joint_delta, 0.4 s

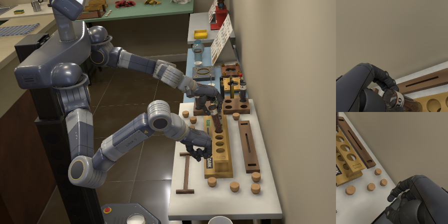R joints 68 64 -51 88 71 -88 -19, 512 -381 217, 0 0 -100, 91 40 0, 0, tips 17 47 121, 21 73 125, 5 33 83, -10 40 66, -21 39 59. L joints -6 70 -66 76 13 -104 79, 572 -41 197, 19 8 -98, -93 -32 -20, 25, tips 16 -25 124, 24 -64 125, 7 -64 125, -10 -43 56, -22 -41 51. Torso joints 592. Base. Camera 553 -1297 929, -11 86 -50, 99 7 -11

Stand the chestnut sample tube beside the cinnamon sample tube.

R500500500500500500500501t498500499i500500500m500500500r500500500l500500500 L501493501500500502502485t501488497i499505499m500506497r500500500l501501501 B500500500
